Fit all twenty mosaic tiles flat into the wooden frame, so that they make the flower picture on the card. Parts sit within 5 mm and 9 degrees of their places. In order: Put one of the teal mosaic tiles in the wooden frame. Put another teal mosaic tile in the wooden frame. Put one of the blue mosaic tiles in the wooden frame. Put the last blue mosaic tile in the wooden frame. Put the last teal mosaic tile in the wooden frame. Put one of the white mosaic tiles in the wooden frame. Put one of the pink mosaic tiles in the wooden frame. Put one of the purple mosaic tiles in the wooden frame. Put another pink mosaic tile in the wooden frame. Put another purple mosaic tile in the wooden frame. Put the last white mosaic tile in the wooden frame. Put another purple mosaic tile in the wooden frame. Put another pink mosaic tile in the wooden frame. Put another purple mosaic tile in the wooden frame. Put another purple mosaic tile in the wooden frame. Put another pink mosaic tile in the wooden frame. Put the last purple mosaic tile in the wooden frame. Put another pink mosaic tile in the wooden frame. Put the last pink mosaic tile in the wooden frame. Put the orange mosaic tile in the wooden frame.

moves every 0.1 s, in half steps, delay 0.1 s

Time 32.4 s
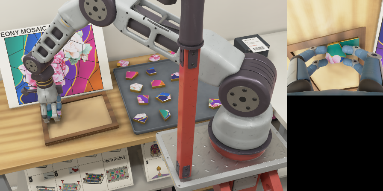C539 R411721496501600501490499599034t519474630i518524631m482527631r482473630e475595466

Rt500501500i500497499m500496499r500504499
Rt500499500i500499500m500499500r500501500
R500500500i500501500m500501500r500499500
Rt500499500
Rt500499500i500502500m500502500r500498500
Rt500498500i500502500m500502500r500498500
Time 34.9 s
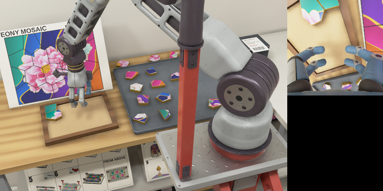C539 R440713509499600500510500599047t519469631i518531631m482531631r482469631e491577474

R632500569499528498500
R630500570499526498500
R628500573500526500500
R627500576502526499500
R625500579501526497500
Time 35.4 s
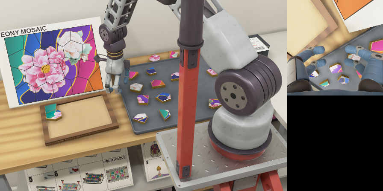C539 R474712526499600500534501594047t519469631i518531631m482531631r482469631e509570487

R624500579499526498500
R623500582500528500500
R622502585502528499500
R620504586501526497500
R619506588501526497500
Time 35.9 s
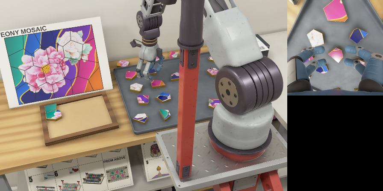C539 R506713547499600500555501583047t519469631i518531631m482531631r482469631e528570500

R616510592502526499500
R609512590500526500500
R599514583500524500500
R580514568501520497500
R556514550501514497500
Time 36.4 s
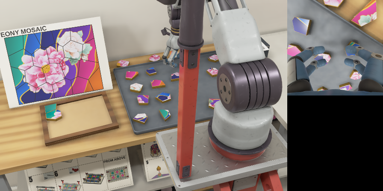C539 R535715570499600499573501569047t519469631i518531631m482531631r482469631e547578512

R532512530502508499500
R514508513
R502504504
hold
R500500500
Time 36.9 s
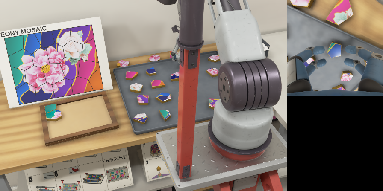C539 R543718577500600500577500563047t519469631i518531631m482531631r482469631e551582516

hold
hold
R500510500t500502500i500497500m500497500r500503500
R499520498t500500501i500498499r500503499
R501526497t500504499i500493498m500492498r500508498
R501524497t500501500i500499500m500499500r500501500
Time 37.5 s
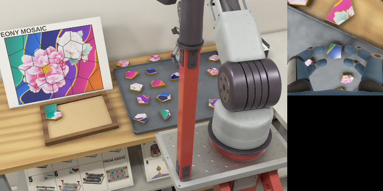C539 R543720577500600500577500563044t519470631i518530631m482529631r482471630e551584516

R500520500t500502500
R499512503i500501501
hold
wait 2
Rt500504500i500496500m500497500r500503500
Rt500506500i500495500m500495500r500505500
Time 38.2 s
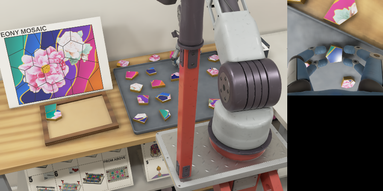C539 R543724577500600500577500563040t519472631i518528631m482528630r482472630e551586518

Ri500495500
Ri500495500m500495500r500505500
Ri500498500m500495500r500500501
Rt500501500i500500499m500500501r500499500
Rt500502500i500501500m500501500r500500499
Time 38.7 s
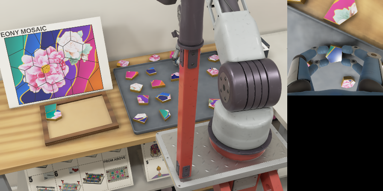C539 R543724577500600500577500563029t519478631i518523631m482523631r482475631e551586518

Rt500499499i500497499m500497499r500504499
Rt500501498i500493498m500493497r500507498
Rt500502498
Ri500493498
Rm500493498r500509497
Rt500504498i500493497m500492497r500510496
Ri500492497
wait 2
R499498498498500501500
R499492498
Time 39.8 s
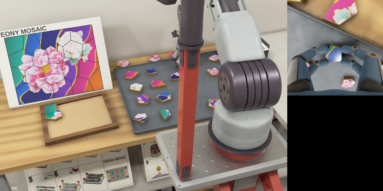C539 R543724577500600500577500563028t519478630i518522630m482522630r482475631e551586518

R500484500
R499476498
R494472492
R483470481
R470474465499502498500
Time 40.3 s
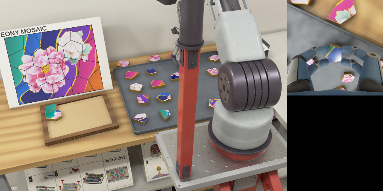C539 R542719575500600500577500563028t519478630i518522630m482522630r482475631e551583516

R457478451
R446488441
R442494436
R437498436500502500500
R435500436
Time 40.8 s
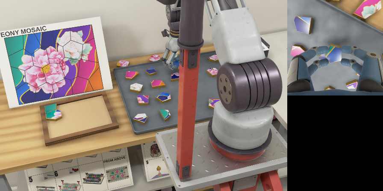C539 R530715562501600500578500562028t519478630i518522630m482522630r482475631e544575509

R433500440498502501500
R433500440
R431500441
R429500441500502500500
R428500444
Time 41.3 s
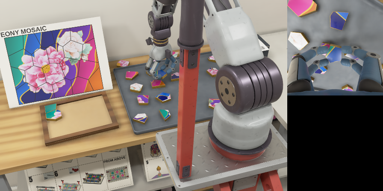C539 R512715546501600499579500561028t519478630i518522630m482522630r482475631e532570502

R427500447501502502500
R426500449
R423500453498502501500
R421500453498502501500
R422500455r500511495
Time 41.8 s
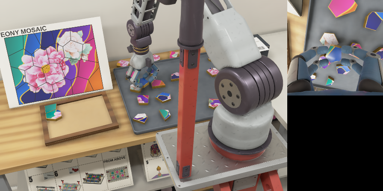C539 R493715533500600499580500560028t519478630i518522630m482522630r482475631e520569495

R420500456500502500500
R417500460
R418500461500502500500
R417500464
R416500467499502503500
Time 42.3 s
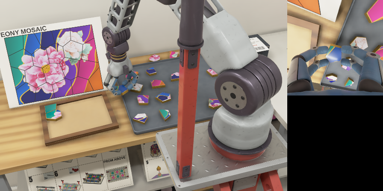C539 R472715522501600500581500558028t519478630i518522630m482522630r482475631e507571487

R415498469
R416500471500502500500
R414500472500502500500
R411500475
R412502477
